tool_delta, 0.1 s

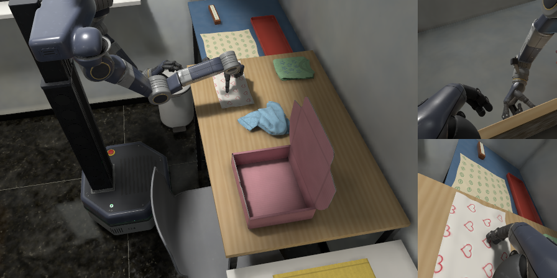R 82 1121 1248, 0 100 1, 26 -1 97, 96, tips 15 -12 123, 24 105 125, 6 106 126, -10 40 66, -21 39 60. L -156 1148 1321, 95 19 -26, -20 98 -4, 52, tips 15 -13 124, 24 -80 125, 6 -81 125, -10 -40 66, -22 -39 59. Base. Camera 1996, -1 78 63, 100 1 0

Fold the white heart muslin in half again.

R499500500500500512500t500500501i500500500m500500500r500500500l500500500 L500500500500500500499t500499500i500500500r500500500l500500500 B500500500
